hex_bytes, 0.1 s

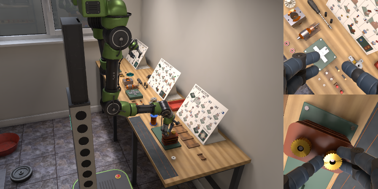R 204 976 1306, 1 100 0, -66 0 -75, 18, tips 0 -18 144, 12 17 146, -12 19 146. L -29 670 1972, 21 91 37, 92 -5 -40, 32, tips 0 25 145, 12 -24 147, -12 -24 147. Base. Camera 1074, 1 47 88, 100 -3 0

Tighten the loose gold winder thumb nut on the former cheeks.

7FA8018007FF7F26E2DEE8007DF807800820807800827807800800800800800800C04800800800800800800800800800800800800
